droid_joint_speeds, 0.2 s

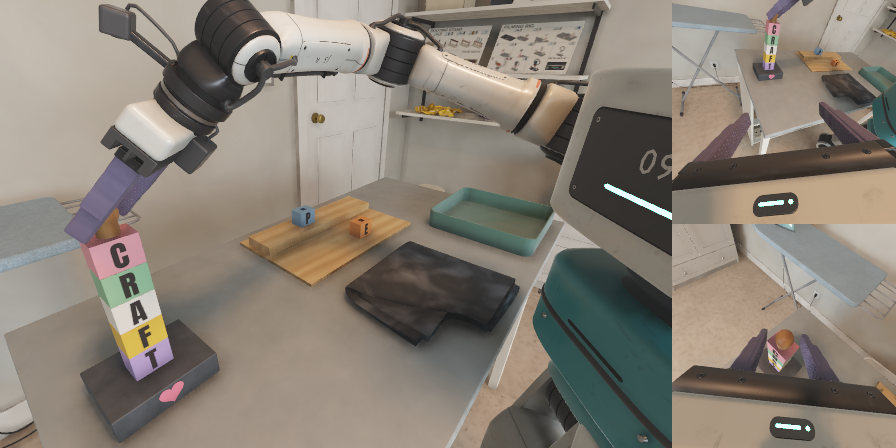R joints 111 22 -102 82 -110 67 66, 685 -91 1089, 70 1 -71, 2 -100 0, 62. L joints 7 61 22 102 -62 91 -30, 420 324 1052, 29 -82 -50, -80 -49 33, 128. Torso joints 346. Base. Camera 404 257 1254, 1 -90 -44, -100 -2 2

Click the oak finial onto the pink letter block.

[0.21, 0.13, -0.06, 0.38, 0.09, 0.10, 0.20, 0.29, 0.02, 0.01, -0.01, 0.00, 0.01, 0.00, 0.01, 0.00, -0.005, 0.000, 0.000, 0.00]
